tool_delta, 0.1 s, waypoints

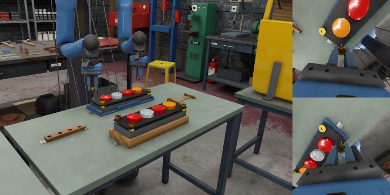R -255 411 1205, 0 100 0, -100 0 -7, 24. L -31 411 1412, 0 100 0, -95 0 30, 22. Base. Camera 525, 1 35 94, 100 -3 0

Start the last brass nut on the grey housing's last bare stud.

R498501525500500501490 L497501525500500501493 B500500500
